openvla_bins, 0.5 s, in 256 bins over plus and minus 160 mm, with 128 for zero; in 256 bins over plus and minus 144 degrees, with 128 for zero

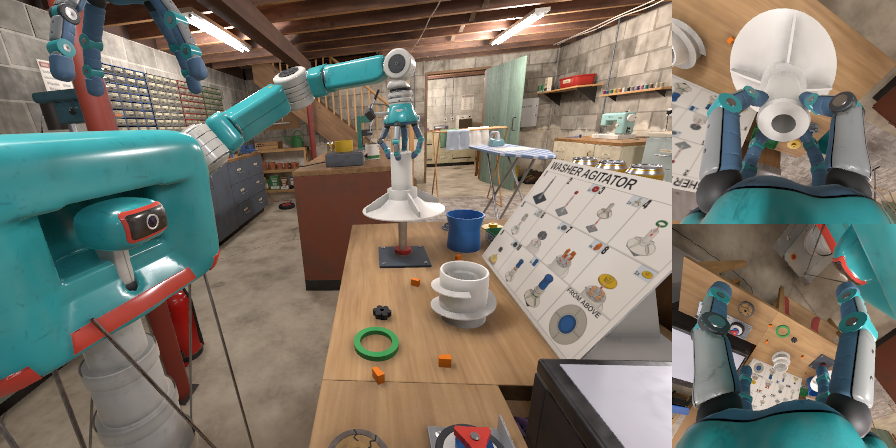R -201 -152 315, 7 95 30, 33 -31 89, 126, tips 0 -73 123, 72 0 123, 0 72 123, -72 0 123. L 172 -184 806, 7 95 30, -91 -6 41, 48, tips 0 30 122, 30 0 122, 0 -31 122, -31 0 122. Base. Camera 380, -8 -95 -30

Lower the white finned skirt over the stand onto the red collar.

128 128 128 128 128 128 255 128 128 128 128 128 128 128 128 128 128 128 128 133 191 148 128 128 128 67 128 128 128 128 128 128 128 128 128 128 128 128 128 128 128
